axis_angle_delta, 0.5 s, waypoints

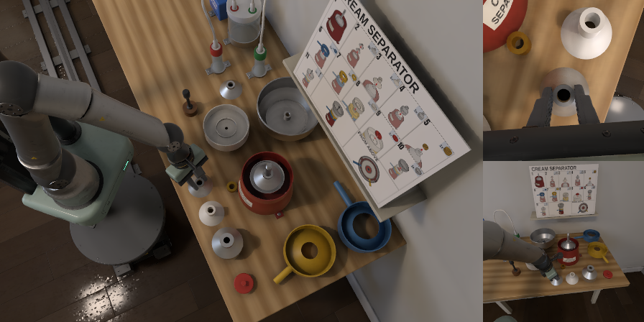R 411 113 819, 31 -14 -94, -40 -92 0, 28. Base. Camera 647 -172 1934, -11 33 -94, 95 31 -1

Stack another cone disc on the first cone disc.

position: 2.2 0.6 7.5; rotation: 0.03 -0.09 1.00 2.0; gripper: 0.0
base: 0.0 0.0 0.0
